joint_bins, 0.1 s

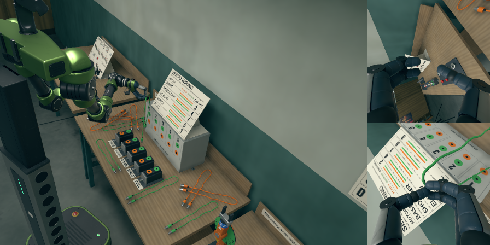R joints -33 32 70 -97 -105 -90, 647 -109 398, 37 -73 -57, -2 61 -79, 0, tips 0 -6 128, 12 3 130, -12 4 130. L joints 17 14 104 -1 -97 -2, 661 404 335, 83 25 -49, -48 -11 -87, 30, tips 0 24 130, 12 -22 130, -12 -22 130. Torso joints 816. Base. Camera -526 -1141 1359, 69 42 -59, 59 -80 11

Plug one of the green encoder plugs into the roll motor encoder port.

128 128 128 128 128 128 0 128 128 128 128 128 128 128 128 128 128 128 128 128 128 128 60 128 128 128 128 128 128 128 128 128 128 128 128 128
